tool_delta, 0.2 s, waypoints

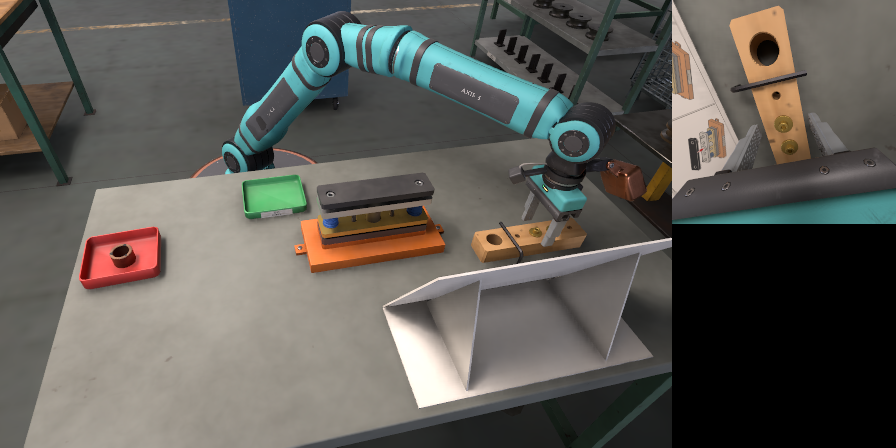R 423 617 646, 0 100 0, -21 0 98, 66. Camera 668, 1 69 73, 100 -1 0

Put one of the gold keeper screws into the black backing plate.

R500500500500500500460
